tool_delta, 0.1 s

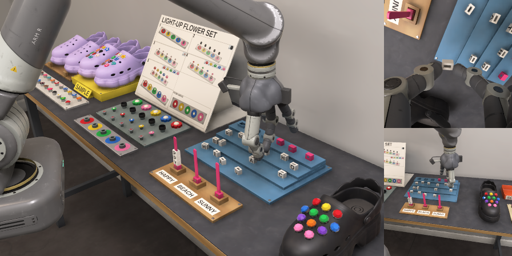R 121 545 950, 0 100 0, 55 0 84, 14, tips 0 -21 176, 30 113 167, 0 17 178, -30 111 168. Base. Camera 666, -3 45 89, 100 7 0

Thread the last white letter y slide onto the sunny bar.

R507492485501501539486t500503499i500503498m500495498r500500500 B500500500
